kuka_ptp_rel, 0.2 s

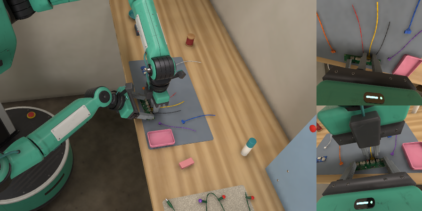R joints 73 -2 -90 83 -149 44 53, 613 292 16, 52 66 -54, 78 -62 0, 85. L joints 107 45 -121 90 -76 72 91, 640 309 17, -2 -1 -100, 79 -62 0, 16. Torso joints 503. Camera 921 -278 870, -25 56 -79, 84 53 10

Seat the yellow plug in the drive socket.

L: PTP_REL {A1 0.05, A2 0.01, A3 0.02, A4 -0.04, A5 0.04, A6 0.07, A7 -0.05}
L: GRIP(27.9)
